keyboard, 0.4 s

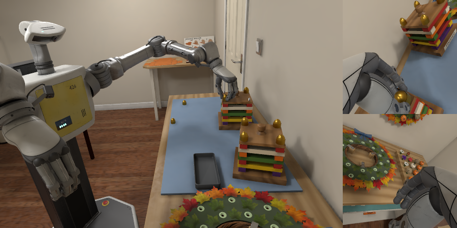R -249 297 352, 0 100 0, 79 0 -61, 30, tips 15 28 134, 25 73 135, 7 74 135, -11 74 132. L 225 384 986, 0 100 0, -70 0 71, 18, tips 16 -34 134, 25 -67 135, 6 -69 135, -12 -63 132. Base. Camera 558, -3 42 91, 100 8 0

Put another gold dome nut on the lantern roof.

L> d1 e40 x15 thumb 0 0 1
